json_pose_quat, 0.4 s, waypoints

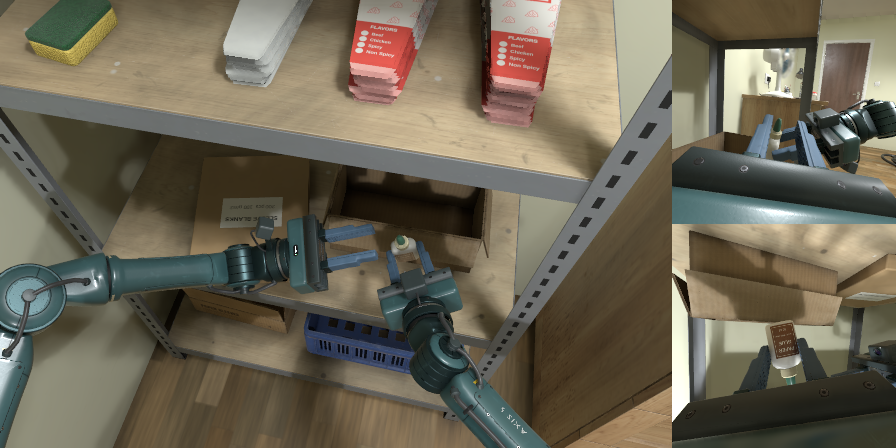R 598 -209 161, 90 32 -31, -40 88 -27, 38. L 577 -149 212, 26 -93 28, -94 -30 -13, 31. Camera 162 -209 922, 52 14 -84, 22 -97 -2
{"right": {"position": [0.598, -0.209, 0.161], "rotation": [0.588, -0.249, 0.769, 0.017], "gripper": 0.038}, "left": {"position": [0.577, -0.149, 0.212], "rotation": [0.439, 0.452, -0.396, 0.668], "gripper": 0.031}}

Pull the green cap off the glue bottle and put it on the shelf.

{"right": {"position": [0.595, -0.209, 0.158], "rotation": [0.577, -0.278, 0.768, -0.002], "gripper": 0.028}, "left": {"position": [0.580, -0.157, 0.215], "rotation": [0.434, 0.427, -0.421, 0.673]}}
